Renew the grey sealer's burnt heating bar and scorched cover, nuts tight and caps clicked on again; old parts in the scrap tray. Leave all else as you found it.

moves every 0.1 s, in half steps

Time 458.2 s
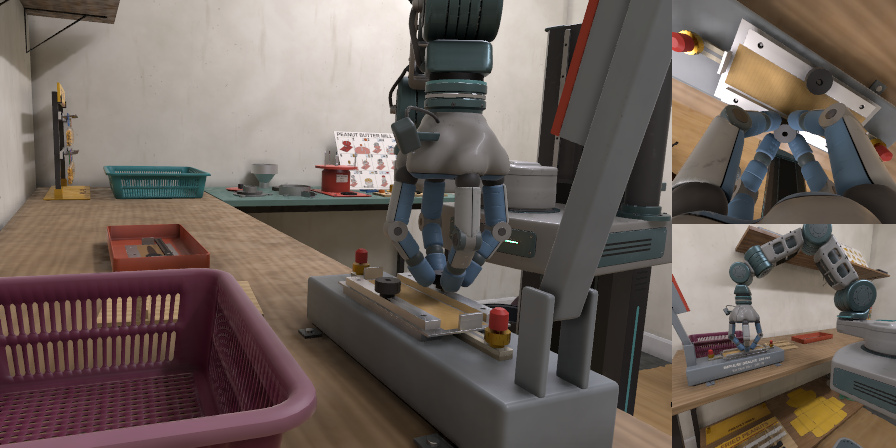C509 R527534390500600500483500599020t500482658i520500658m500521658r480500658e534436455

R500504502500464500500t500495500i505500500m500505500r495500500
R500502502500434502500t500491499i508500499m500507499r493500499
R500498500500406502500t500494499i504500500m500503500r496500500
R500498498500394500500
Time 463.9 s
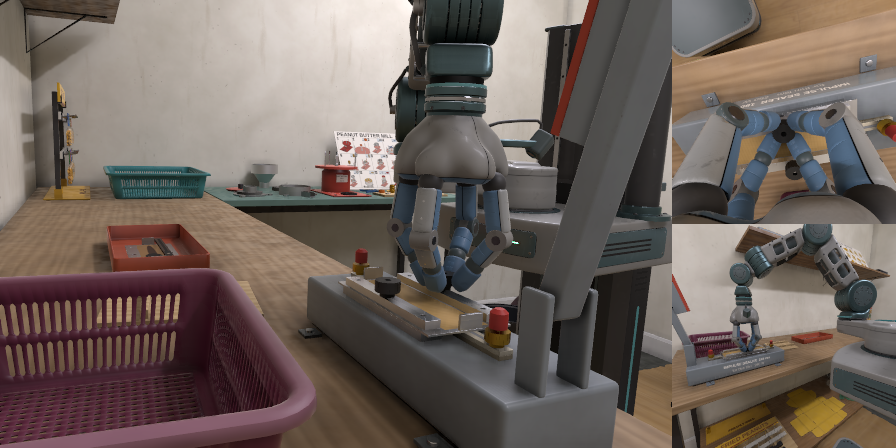C509 R527534391500600500444500417017t500481657i518500657m500518657r482500657e534436455

R500500502500610500500
R500500502500610500500
R502500500500610500500
R500500500500608500500
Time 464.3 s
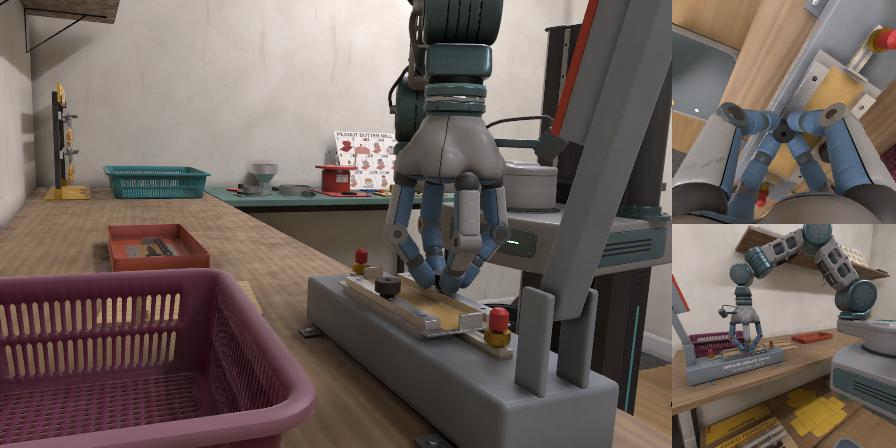C509 R527534391500600500400500495017t500481657i518500657m500518657r482500657e534436455

R500500500500608500500
R500500500500610500500t500511495i484499492r519499490
R500500500500610500500i484499492r519499490e500502502
R500500500500608500500i484499492r519499490
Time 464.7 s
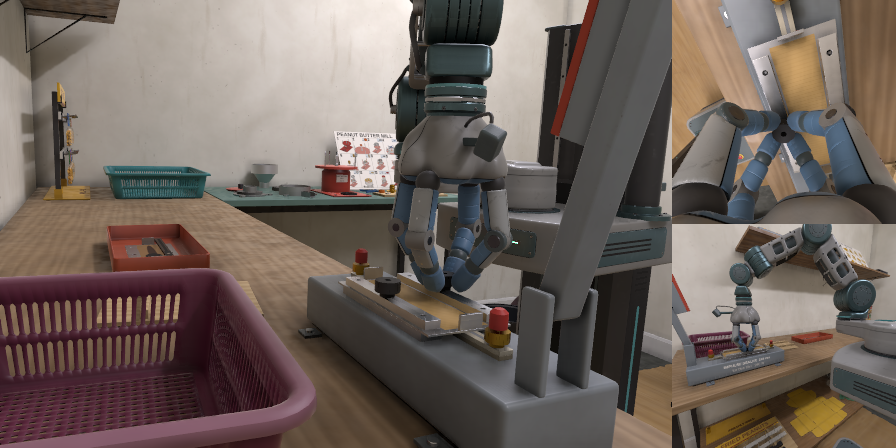C509 R527534391500600500428500569017t500481657i518500657m500518657r482500657e534436454

R500500500500608500500i484499492r519499490
R500500500500602500500i484498492r519498490
R500500500500564500500i484498492m499484491r519498490
R500500500500524500500i484498492m499484491r519498490
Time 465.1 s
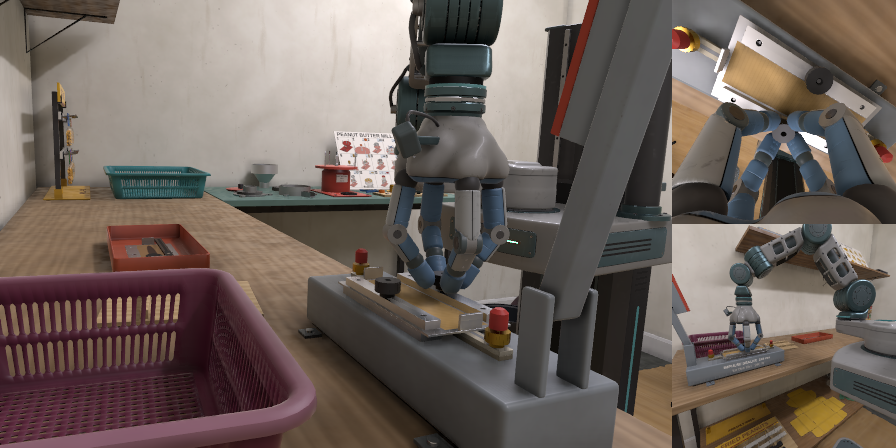C509 R527534391500600500487500599017t500481657i518500657m500518657r482500657e534435454

Ri484498492m499484491r519498490
Ri484498492m499484491r519498490
Rt500508496i488499494m499488494r514499493
R500500500500496500500t500503499i496500498m500496498r505500498
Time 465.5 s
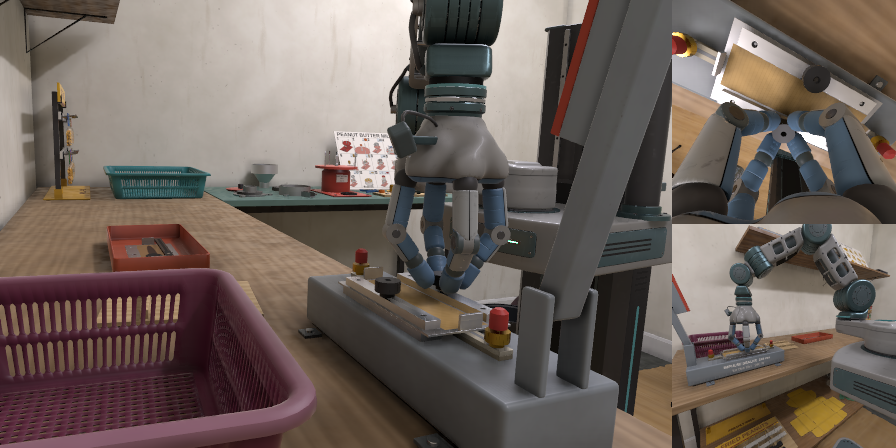C509 R527534391500600500489500599018t500481657i519500657m500518657r482500657e534435454

R500500500500490500500t500499500i501500500m500501500r499500500
R500500500500478500500t500497500i503500500m500503500r497500500
R500500500500464500500t500495500i504500500m500504500r496500500
R500500500500434500500
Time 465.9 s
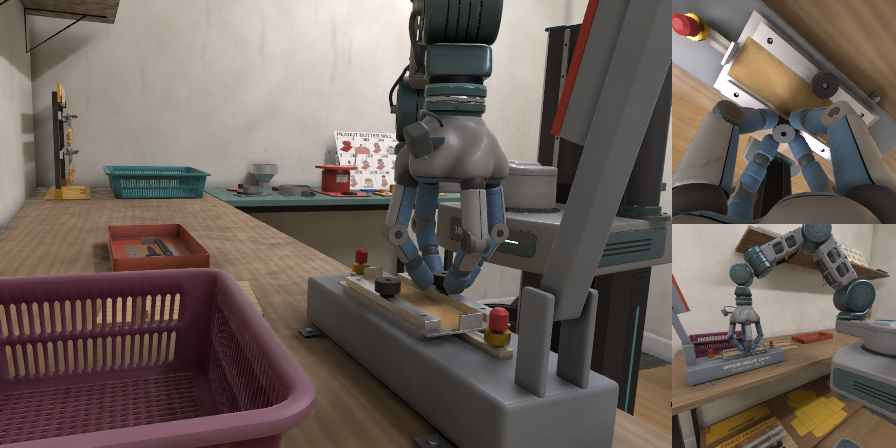C509 R527534391500600500467500594026t500477657i522500657m500521657r478500658e534435454

R500500500500406500500t500499500m500503500r497500500
R500500500500394500500t500499500i502500500m500503500r497500500e499506504
R500500500500392500500
R500498500500392500500i502500500
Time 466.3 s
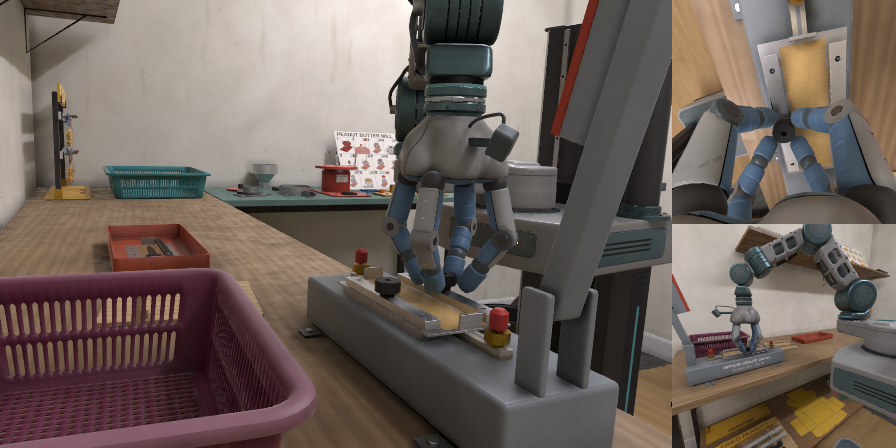C509 R527534391500600500410500543030t500475657i524500657m500525657r475500658e534436455

R500498500500392500500
R500500500500392500500
R500500502500392500500
R500500500500392500500
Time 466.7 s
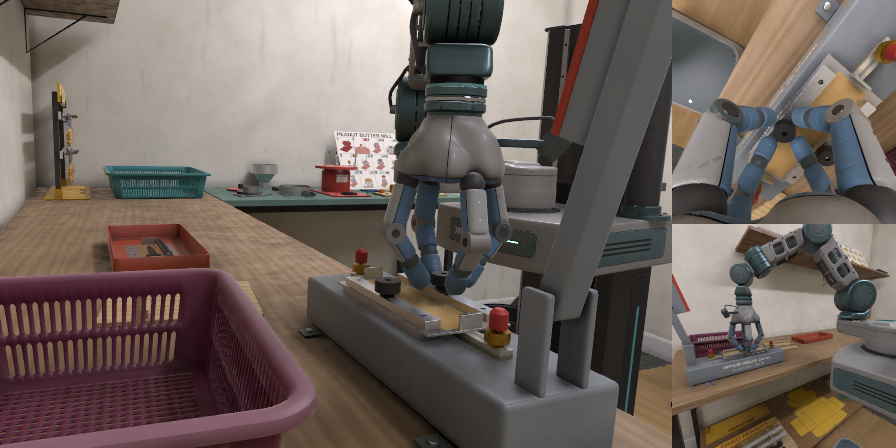C509 R527534391500600500406500465031t500475657i525500657m500525657r475500658e534436455

R500498500500392500500e499506504
R500498500500392500500
R500500500500392500500
R500500498500390500500
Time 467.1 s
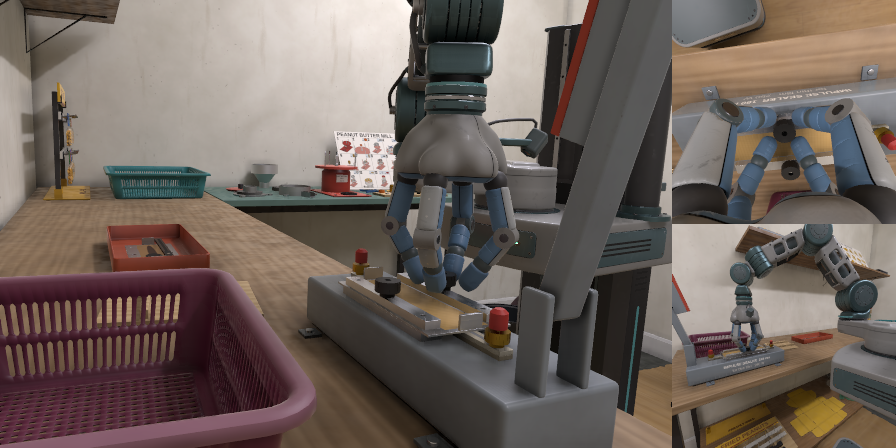C509 R527534391500600500461500408031t500475657i525500657m500525657r475500658e534436455

R500500500500390500500
R500498502500392500500
R500500500500392500500
R500500500500392500500e498508498
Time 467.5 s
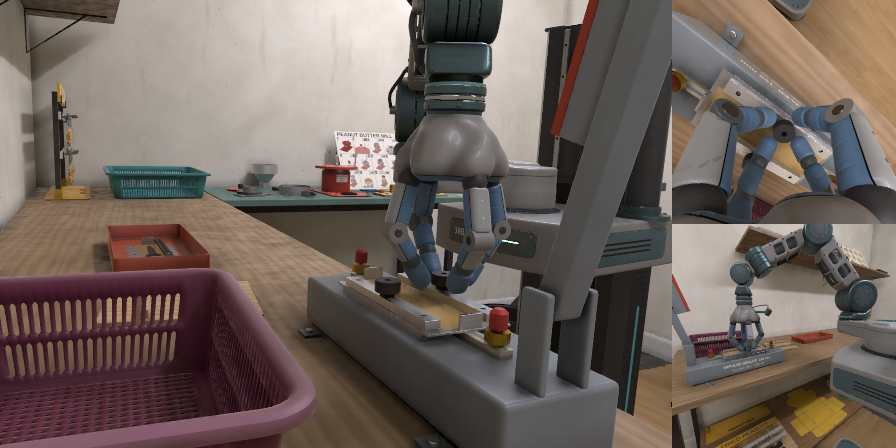C509 R527534391500600500541500409031t500475657i525500657m500525657r475500658e534436455

R500500500500392500500
R500498500500392502500
R500498500500392502500
R500500500500392500500
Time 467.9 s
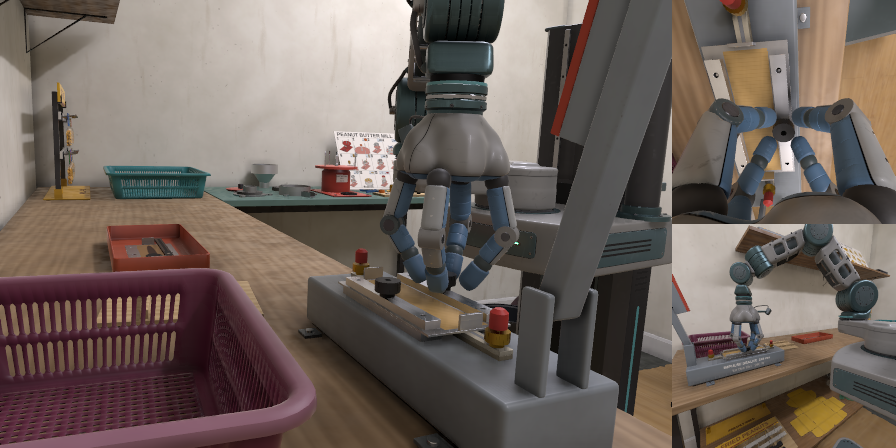C509 R527534391500600500594500466031t500475657i525500657m500525657r475500658e534437456

R500500500500392500500
R500500500500392500500
R500500500500392500500e499504504
R500500500500392500500
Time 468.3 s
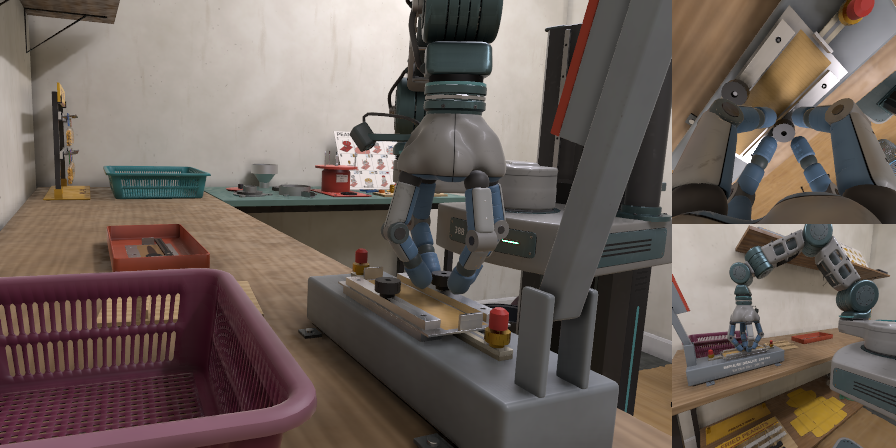C509 R527534391500600500593500536031t500475657i525500657m500525657r475500658e534437455

R500498500500392500500
R502498500500392500500
R500500502500398500500
R500500502500436500500
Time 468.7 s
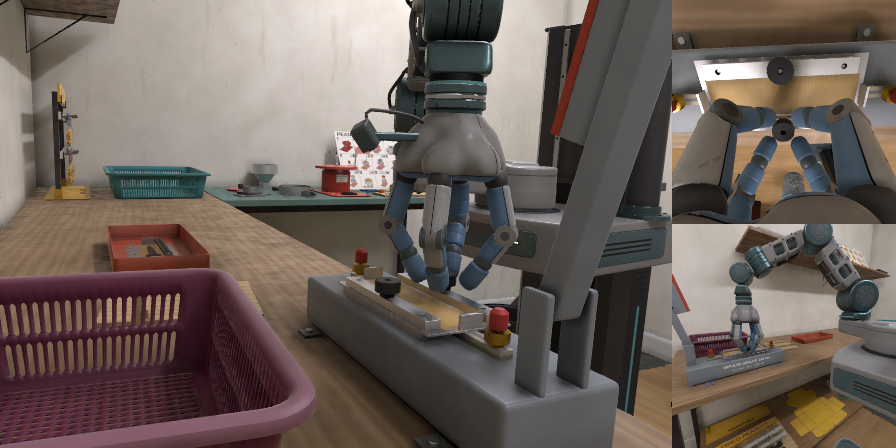C509 R527534391500600501535499594031t500475657i525500657m500525657r475500658e534437455

hold
hold
R500500500498500500500
hold
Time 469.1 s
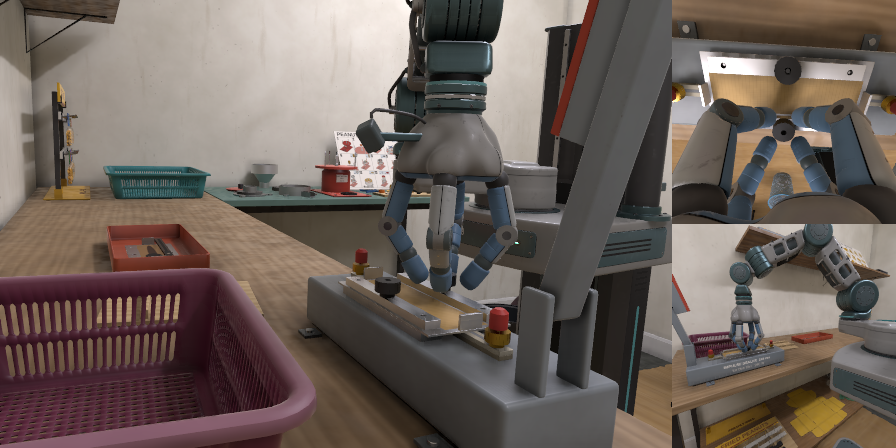C509 R527534391500600500531500595031t500475657i525500657m500525657r475500658e534437456

hold
R500500500500502500500t500504500i496500500m500496500r506500499
hold
R500498500500504500500t500504500m500496500r505500500
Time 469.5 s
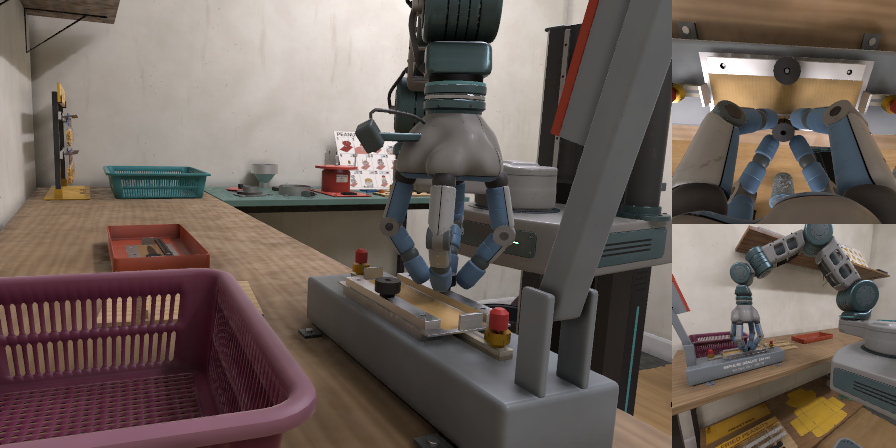C509 R527534391500600500532500595025t500478657i522500657m500522657r479500657e534437456

R500498500500508500500i496500500m500496500r504500500
R498500500500516500500t500499500i496500500m500496500r499500500
R498500500500530500500i496500500m500495500
R500500500500562500500t500503499i497500498m500496498r506500497e500506502
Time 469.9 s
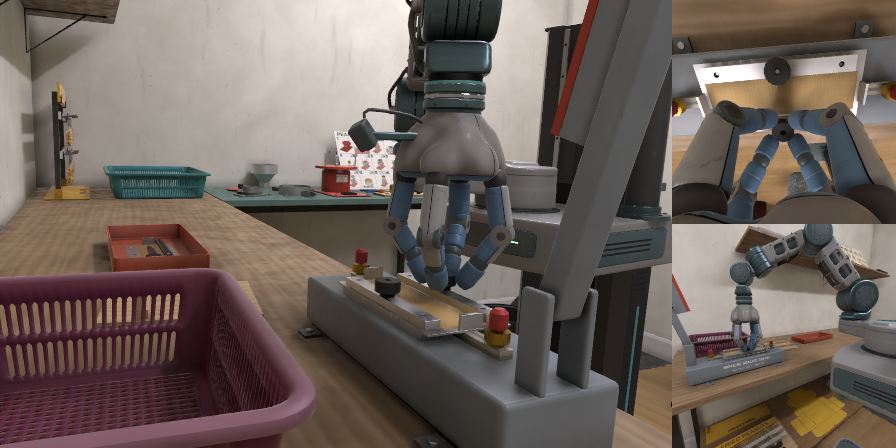C509 R527533391500600500549500587023t500478657i520500658m500519658r478500658e534437456

R500500498500592500500t500508497i490500495m500489494r514500494
R500500500500604500500t500512495i484500492m500483491r520500491
R500500500500608500500t500511495i484500492m500483491r519500491
R500500500500610500500
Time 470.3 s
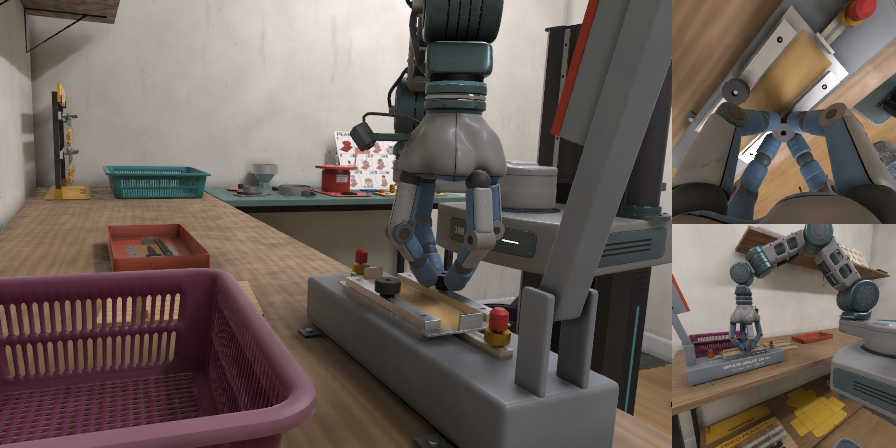C509 R527534391500600499596500528018t500481656i518500656m500518657r481500657e534437456

R500500500502610500500i485500492
R498500500502610500500
R498500500500608500500m500484491e499504504
R500500502500608500500
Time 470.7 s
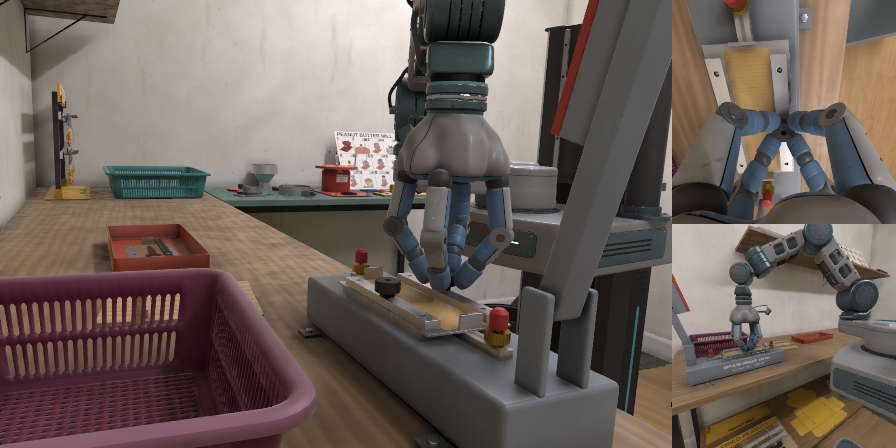C509 R527534391500600500586500449018t500481656i518500656m500518657r482500657e534437455

R500500502500610500500
R500500500500610500500
R500500502500610500500
R498500502500608498500
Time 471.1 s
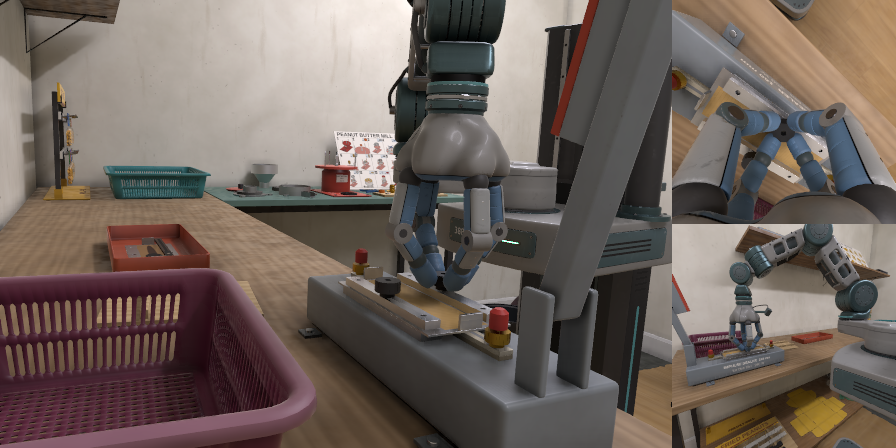C509 R527534391500600500531500405017t500481656i518500656m500518657r482500657e534436455

R500500502500608498500
R500500502500610500500
R500500502500610500500e500504502
R500500502500610500500
